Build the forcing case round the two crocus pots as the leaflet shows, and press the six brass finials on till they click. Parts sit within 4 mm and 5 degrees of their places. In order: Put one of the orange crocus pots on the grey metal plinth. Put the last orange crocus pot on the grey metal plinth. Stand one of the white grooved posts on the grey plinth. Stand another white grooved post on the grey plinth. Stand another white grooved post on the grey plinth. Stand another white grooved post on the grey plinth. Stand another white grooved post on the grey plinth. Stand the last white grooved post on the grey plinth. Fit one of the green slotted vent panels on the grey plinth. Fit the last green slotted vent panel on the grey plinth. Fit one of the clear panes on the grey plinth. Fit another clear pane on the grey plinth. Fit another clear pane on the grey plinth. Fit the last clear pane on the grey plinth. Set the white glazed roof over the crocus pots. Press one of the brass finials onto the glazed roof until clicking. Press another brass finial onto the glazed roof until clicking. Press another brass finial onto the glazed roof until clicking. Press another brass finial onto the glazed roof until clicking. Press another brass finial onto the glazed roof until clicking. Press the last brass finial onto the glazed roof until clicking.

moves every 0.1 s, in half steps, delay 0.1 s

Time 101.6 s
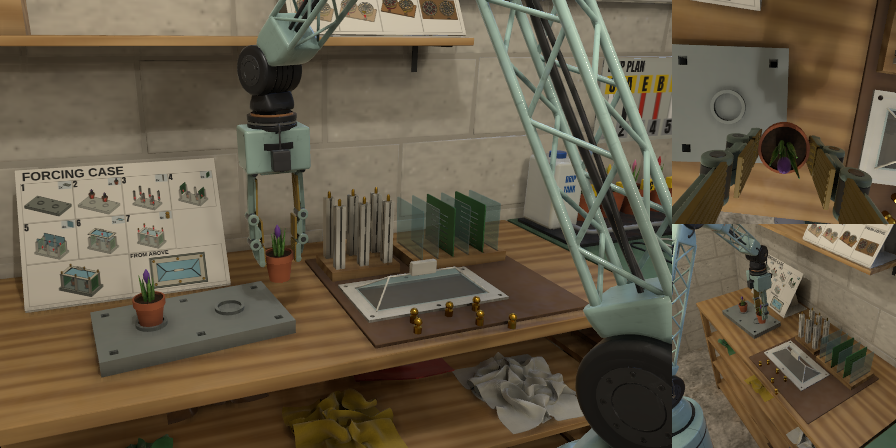C518 R466601509502600501594498534056e533449442

R406534489
R430542494
R460542496
R485534500
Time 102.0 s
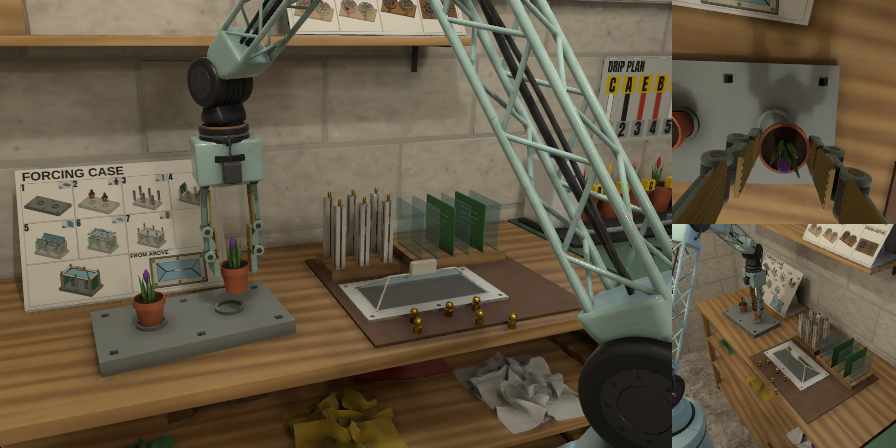C518 R449608507502600501594498534056e521455445

R498520501
hold
hold
hold
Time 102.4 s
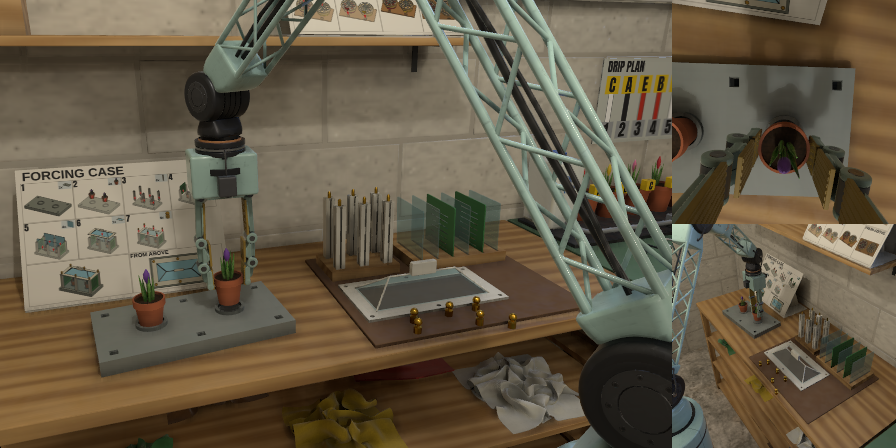C518 R448611507500600501594500534056e521456446

hold
R500502500
R500506500
R500510500
R500510500
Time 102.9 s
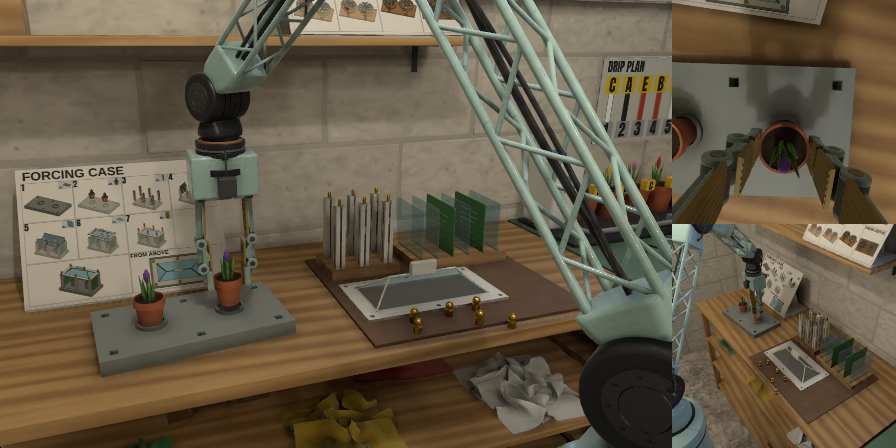C518 R448612507500600501594500534056e520456446

R502510499
R502510499
R500510500
R500510500
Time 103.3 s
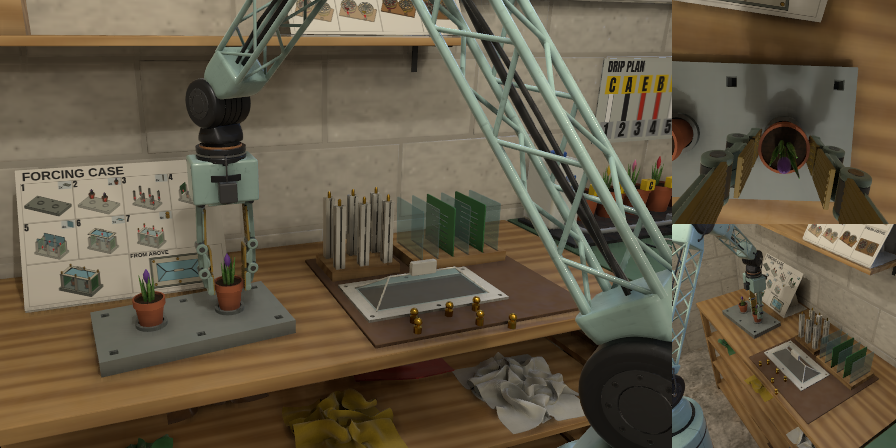C518 R448615507500600501594500534056e520457447

R500508500
hold
hold
R500502500500500500533
hold
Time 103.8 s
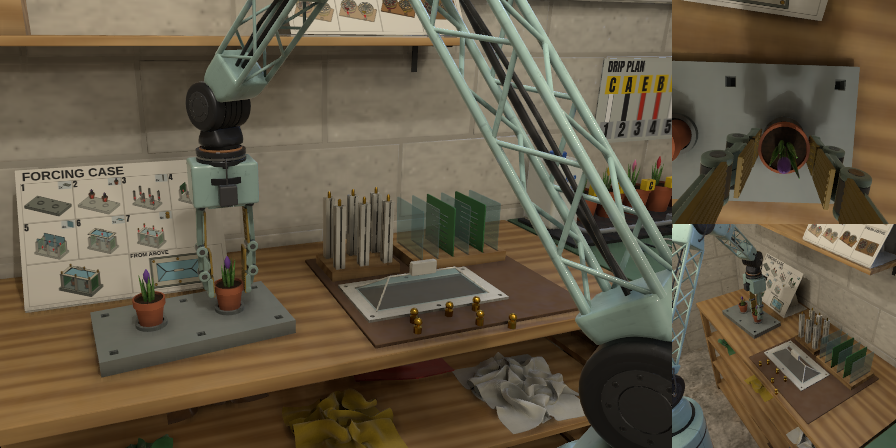C518 R448615507500600501594500534056e519457447

hold
hold
hold
hold
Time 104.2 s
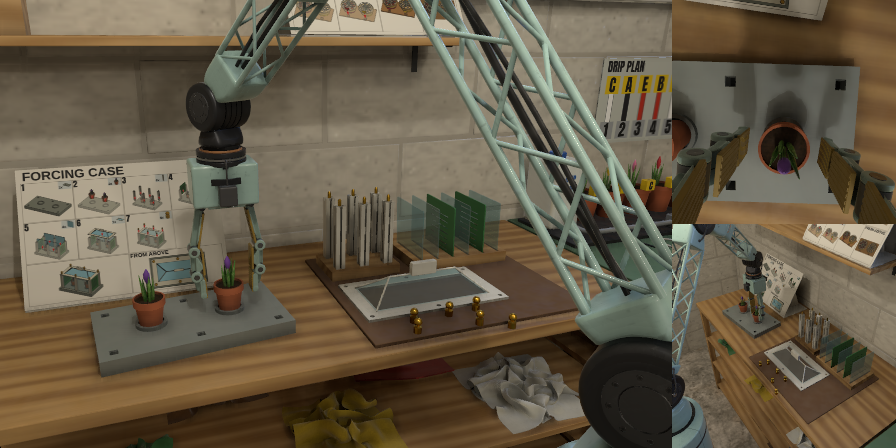C518 R448616507500600501594500534089e519457447

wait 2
R500488500
R500470500
R502442501
R505422505502500499500
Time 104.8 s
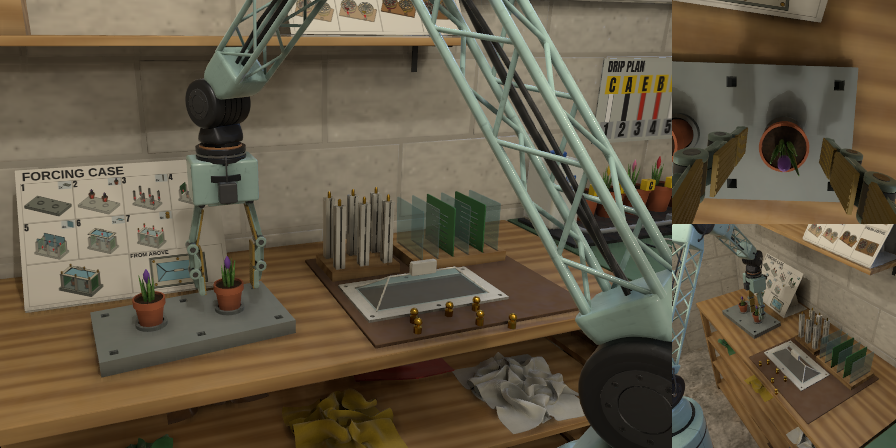C518 R448611507500600501594500534090e522455445

R511404510504500501500
R519398518509500502500
R534404528511500503500
R546416540511500503460
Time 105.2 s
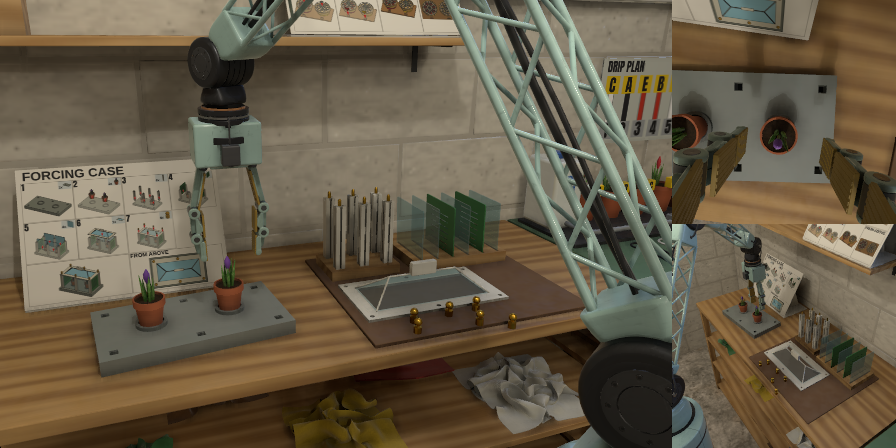C518 R451592510498600506594500534090e533447438

R561438552511500503460
R575458563513500503460
R584474569513500503460
R586480568514502505463
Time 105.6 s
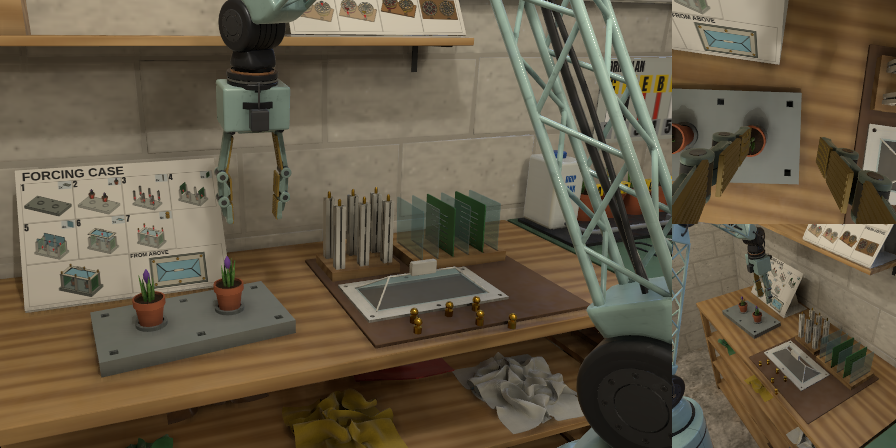C518 R464580521494599514594501535068e545442435

R588484568516502504500
R592486567515502502500
R592486567515500502500
R592486567515500502500
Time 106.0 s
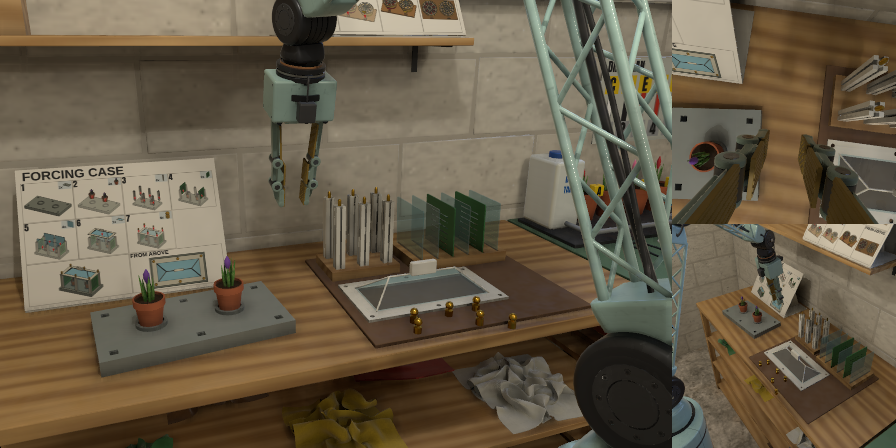C518 R483576535490597522594502534038e557438433

R590492565515502500500
R582502567513502501500
R563520558510502499500
R541532547
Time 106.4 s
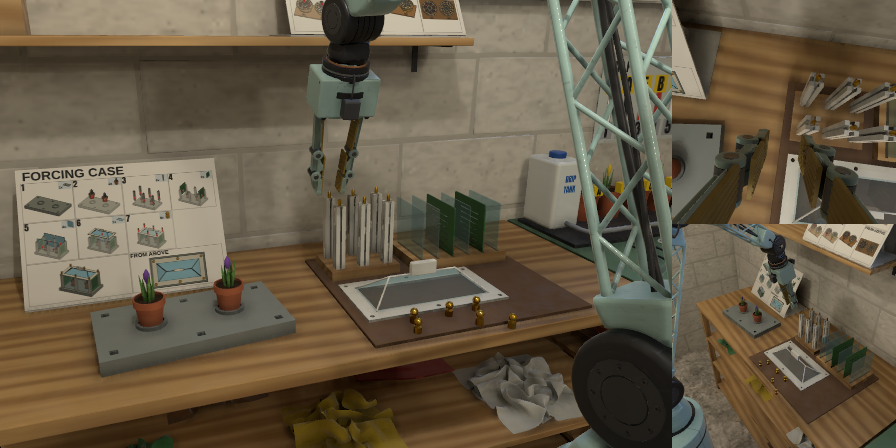C518 R500575548487595529594502534038e564437435

R518536530
R505530519
R500516506
R499508502
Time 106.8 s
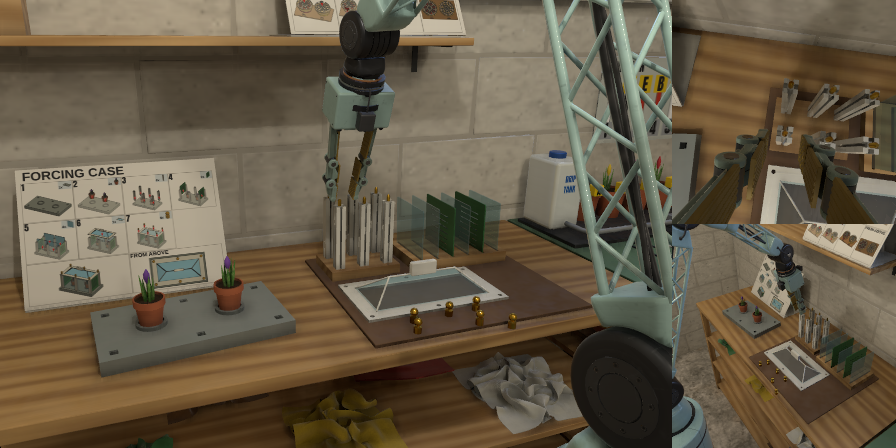C518 R504581554488594531594501534038e562439440

hold
hold
R499512502502500499500
R496526507
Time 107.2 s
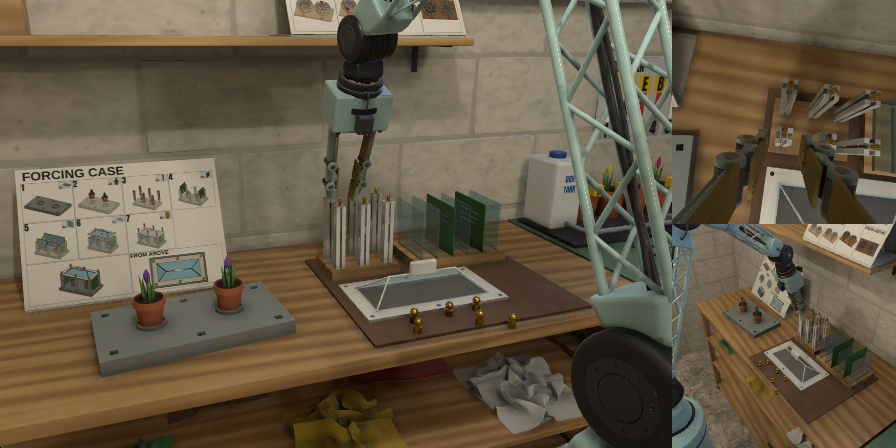C518 R504582554488594532594500534038e562439440

R493546514502498499500
R493556520
R494550518
R495536514
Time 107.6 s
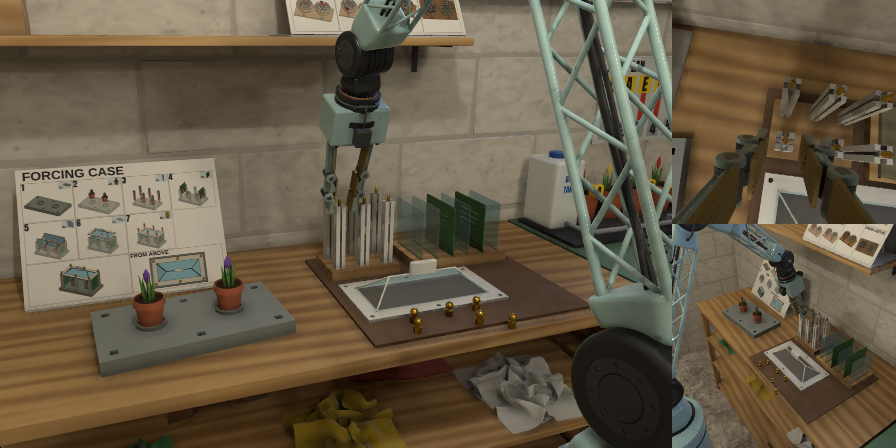C518 R503592557489594532594499535038e558443447

R499514504
hold
hold
R499500498500500500462
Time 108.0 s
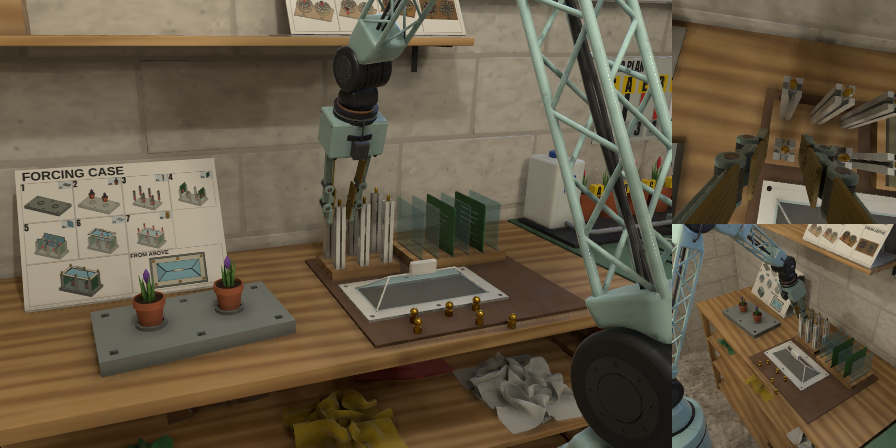C518 R502595559489594532594500535038e557444449

hold
R500500500
hold
hold
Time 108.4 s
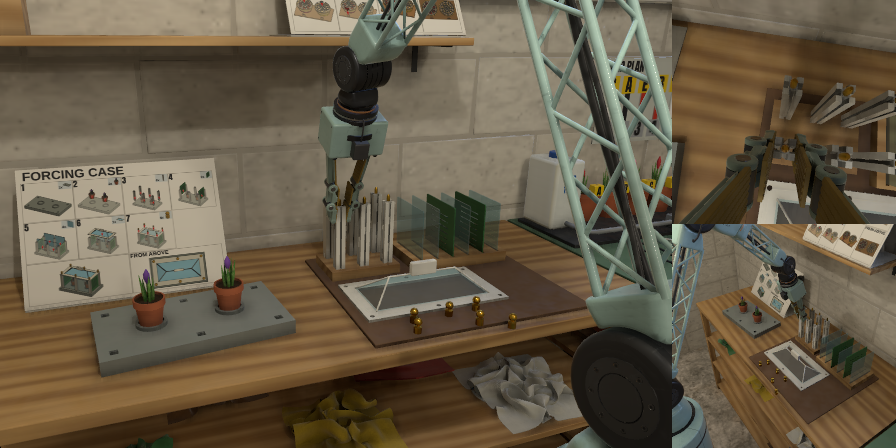C518 R502595558489594532594499535021e557444449

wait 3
R500486500
R500470500
R499444498
R495430497
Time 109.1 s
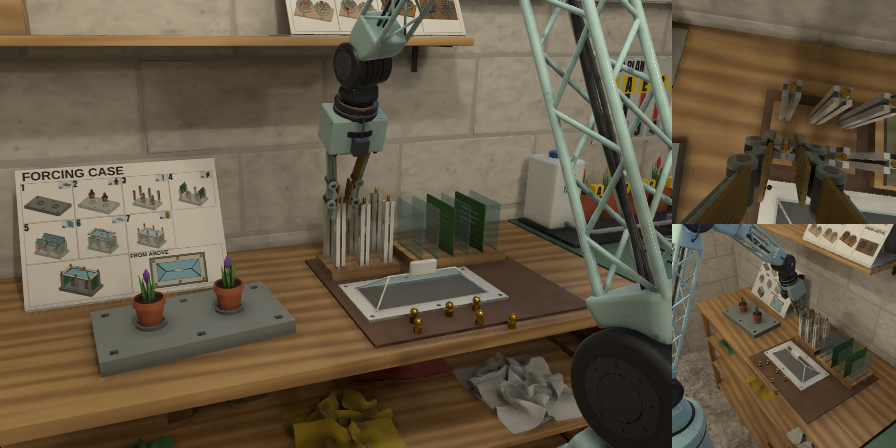C518 R502591558489594532594500535021e559442446

R483426490
R464434482
R438452469
R416464456
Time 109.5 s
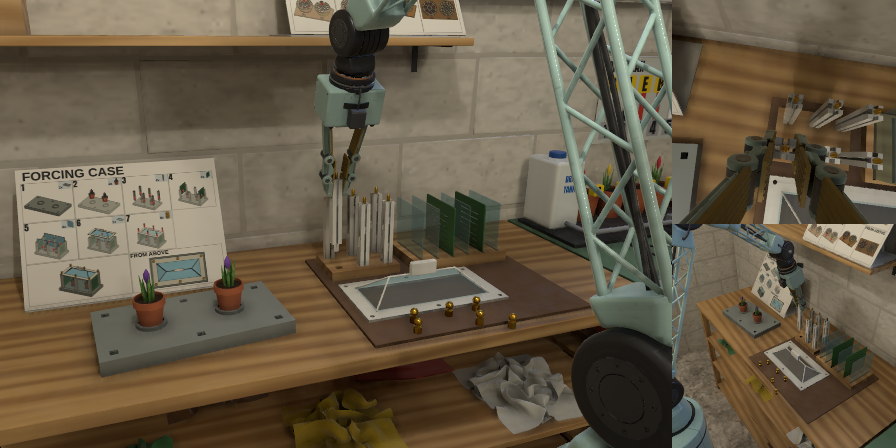C518 R497576556489594532594500534021e559440439

R402480449500498500500
R399490448501496502500
R397496448499494502500
R399500446
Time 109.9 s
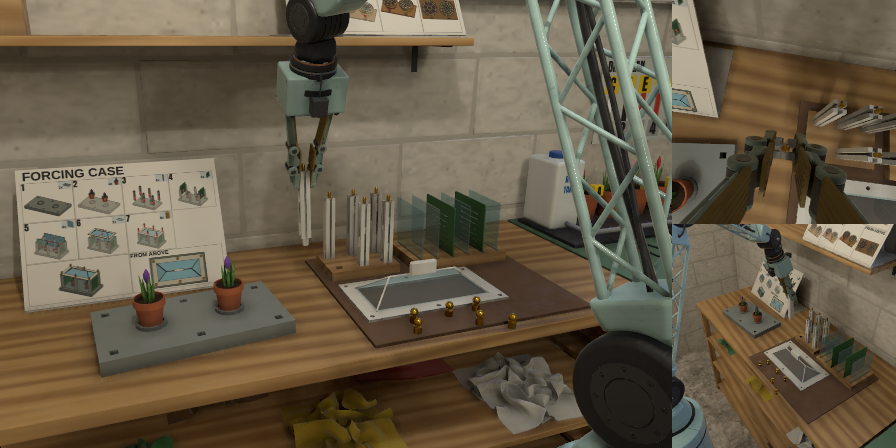C518 R478572545490594533594498535021e552440435

R399504446499496504500
R399506446499496504500
R399506446499494504500
R399504446499494502500
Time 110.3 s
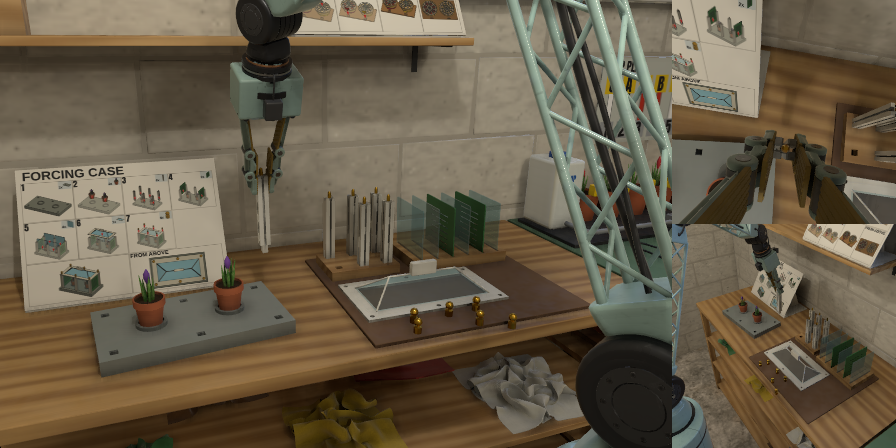C518 R457573534489594533593498537021e542442433

R400504443
R399504446499496502500
R399506446
R399504446499494504500
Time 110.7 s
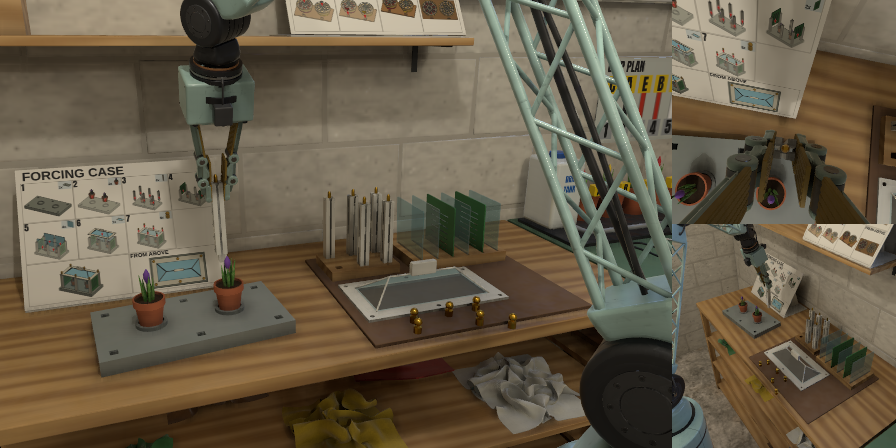C518 R436573523488594533592498540021e531446431

R399506446
R401504447499496504500
R399508446499496502500
R399512448499496502500
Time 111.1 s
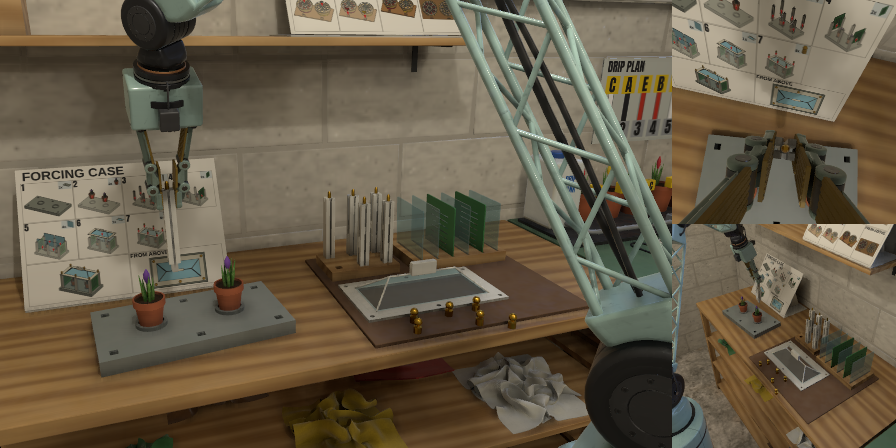C518 R415574512487594532591499542021e518451429

R399520448
R406528450501496504500
R425542460501496504500
R447550473
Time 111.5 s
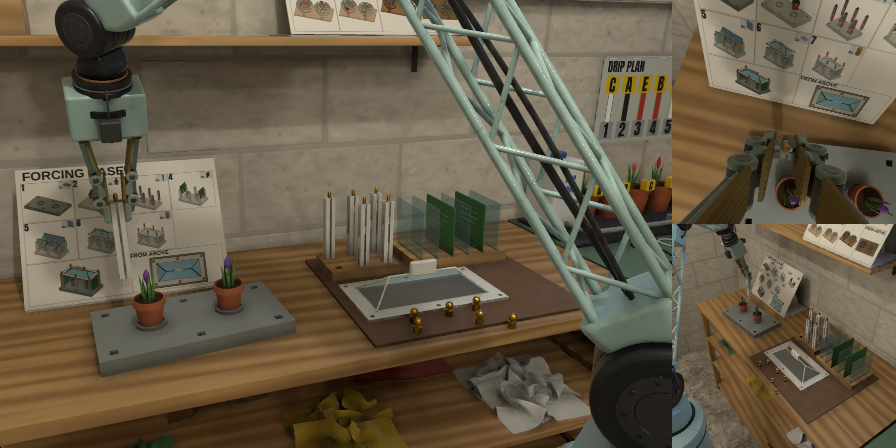C518 R395579501487594532590498543021e505458427

R474546486
R490534494
R502518499
hold
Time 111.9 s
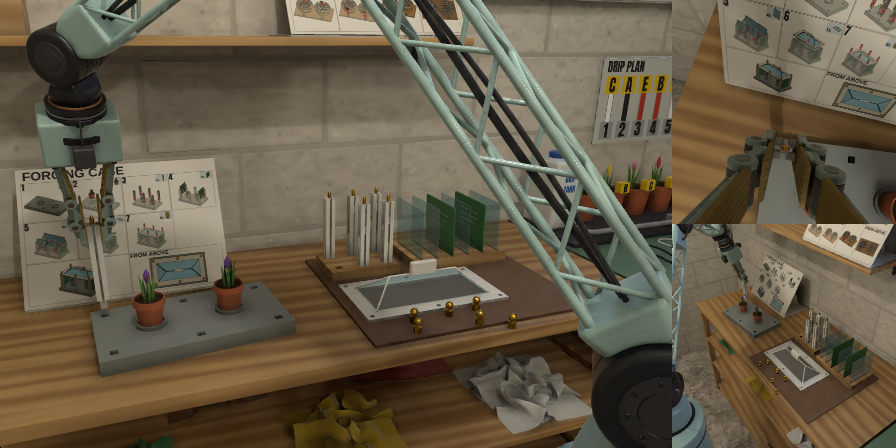C518 R389588498485594532590499544021e501461428

hold
hold
hold
hold
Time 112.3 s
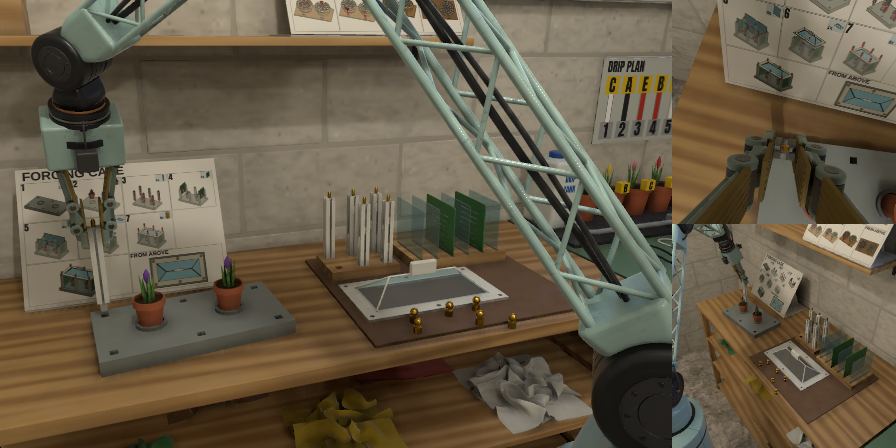C518 R389588498485594531590500544021e501461428

R500504500
R498508501499498498500
R498512501
R500512500
R500510500
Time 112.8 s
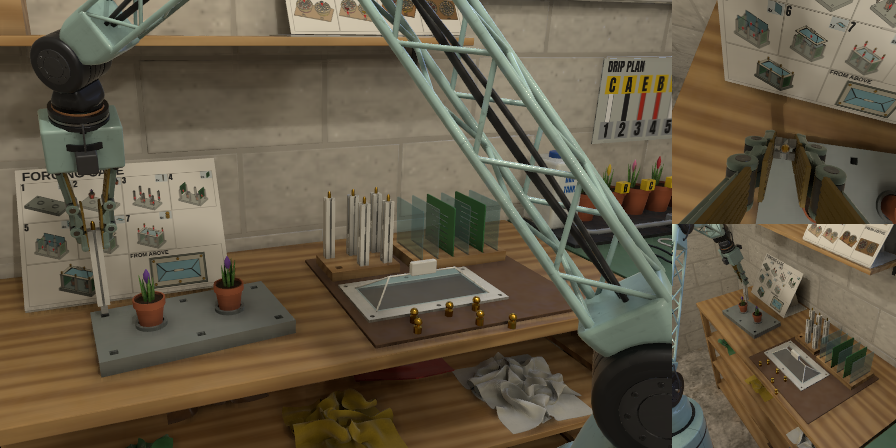C518 R389590498486594531589499545021e500462428

R500508500
R500510500
R500510500
R500510500
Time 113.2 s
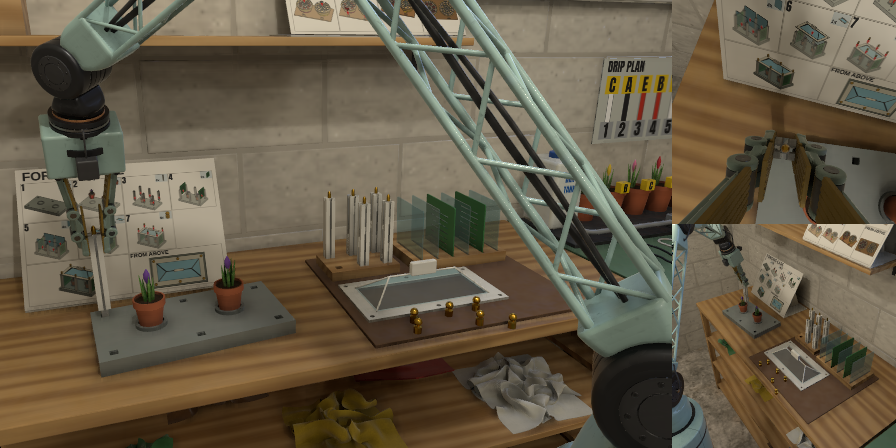C518 R389592498485594531589499545021e499463429

R499510498
R500510500
R500510500
R502510499
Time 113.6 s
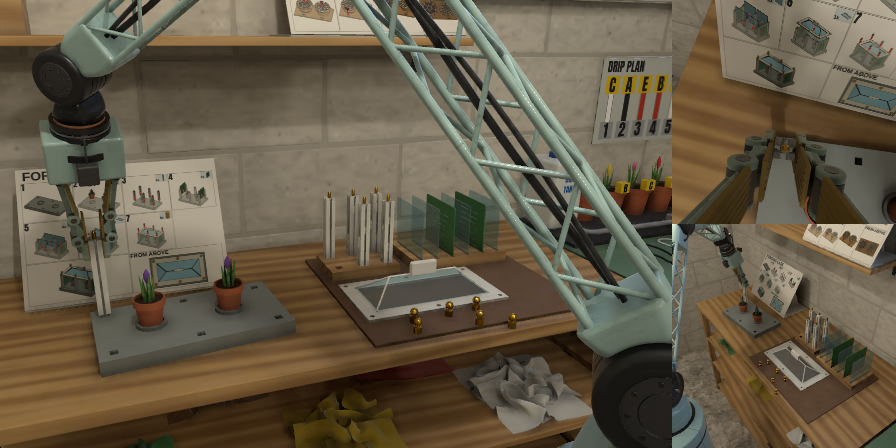C518 R389594498485594531589499545021e499463429

R502510499
R500506500
hold
hold
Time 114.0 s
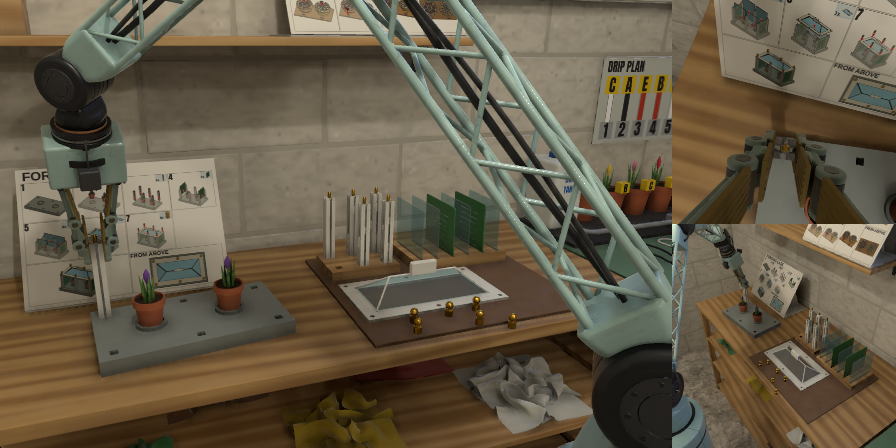C518 R389596498485594531589499545021e498463429

R500500500
hold
hold
R500500500500500500500
R500500500500500500516
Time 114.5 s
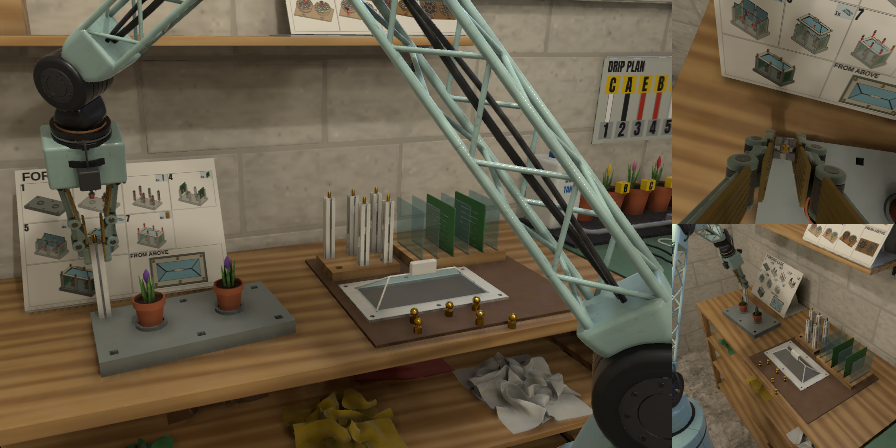C518 R389595498485594531589499545021e498463429

hold
hold
hold
hold
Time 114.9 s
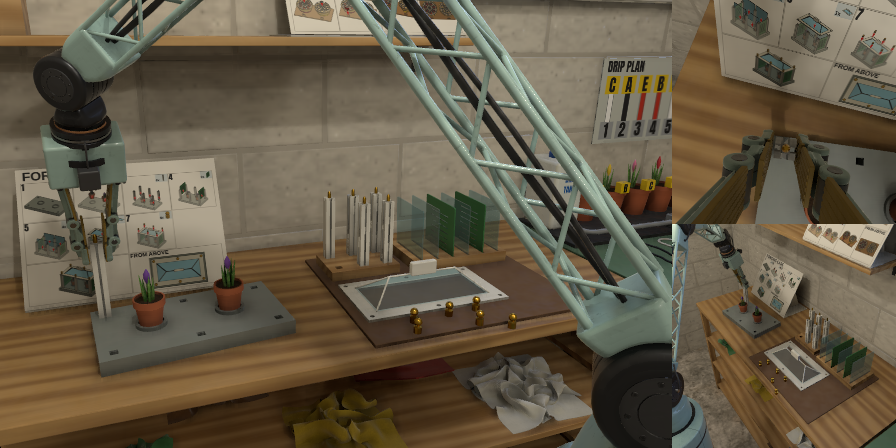C518 R389596498485594531589499545037e498463429

hold
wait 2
R500488500
R500472500
R507444502
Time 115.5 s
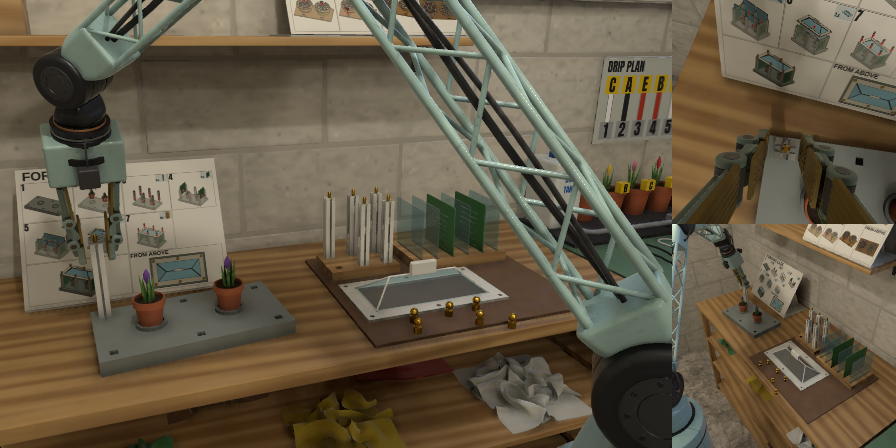C518 R389593498485594531589499545038e499463429

R514428505
R530424511
R548436518500502500500
R574454530
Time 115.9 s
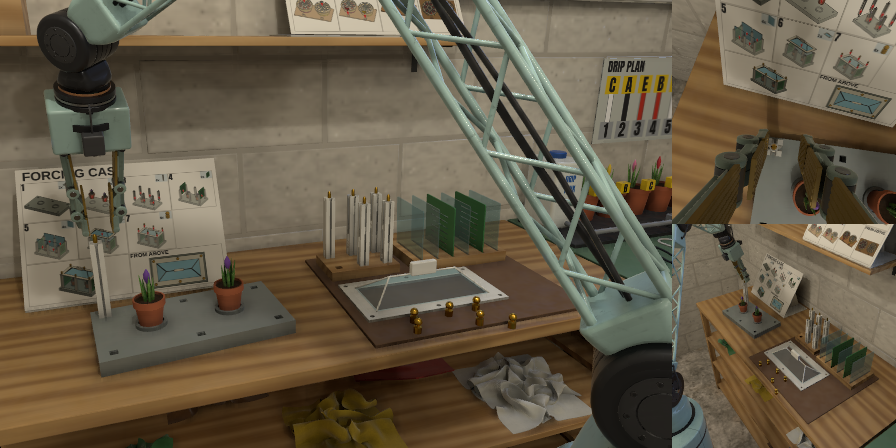C518 R395579500485594531590500545038e508456427

R593470540498504499500
R601486546498504499500
R603492547499504498500
R605494547
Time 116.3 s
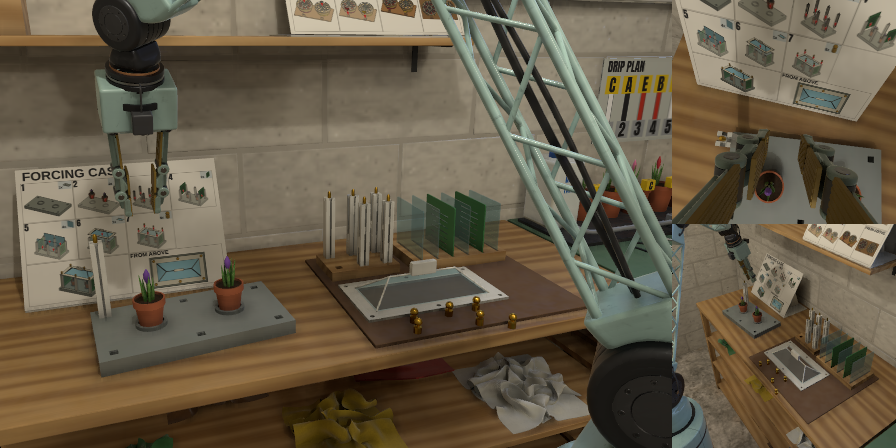C518 R415574509485594531590500543038e522449428

R606496549499504498500
R606498549
R604496549499504496500
R603496547501504496500
